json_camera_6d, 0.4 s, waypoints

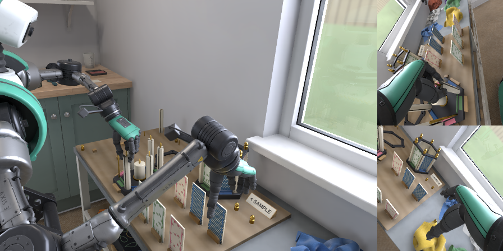R 79 164 662, -5 92 40, 56 -30 77, 96, tips 15 -12 123, 21 106 124, 4 106 125, -13 107 122, -28 104 102. L -206 107 985, -4 92 39, -90 -20 38, 7, tips 15 -30 124, 16 -61 126, 7 -43 70, -10 -40 61, -20 -36 58. Base. Camera 637, 4 -92 -38
{"right": {"position": [0.079, 0.164, 0.662], "rotation": [-0.829, -0.259, 0.495, 0.557, -0.303, 0.773], "gripper": 0.096, "thumb": [0.015, -0.012, 0.123], "index": [0.021, 0.106, 0.124], "middle": [0.004, 0.106, 0.125], "ring": [-0.013, 0.107, 0.122], "little": [-0.028, 0.104, 0.102]}, "left": {"position": [-0.206, 0.107, 0.985], "rotation": [-0.431, 0.333, -0.839, -0.902, -0.200, 0.384], "gripper": 0.007, "thumb": [0.015, -0.030, 0.124], "index": [0.016, -0.061, 0.126], "middle": [0.007, -0.043, 0.070], "ring": [-0.010, -0.040, 0.061], "little": [-0.020, -0.036, 0.058]}, "base": [0.000, 0.000, 0.000]}

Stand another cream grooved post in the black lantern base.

{"right": {"position": [0.079, 0.164, 0.662], "rotation": [-0.829, -0.259, 0.495, 0.557, -0.303, 0.773], "gripper": 0.096, "thumb": [0.015, -0.012, 0.123], "index": [0.021, 0.106, 0.124], "middle": [0.004, 0.106, 0.125], "ring": [-0.013, 0.107, 0.122], "little": [-0.028, 0.104, 0.102]}, "left": {"position": [-0.206, 0.107, 0.985], "rotation": [-0.431, 0.333, -0.839, -0.901, -0.200, 0.384], "gripper": 0.012, "thumb": [0.015, -0.028, 0.124], "index": [0.015, -0.064, 0.126], "middle": [0.007, -0.043, 0.070], "ring": [-0.010, -0.040, 0.061], "little": [-0.020, -0.036, 0.059]}, "base": [0.000, 0.000, 0.000]}
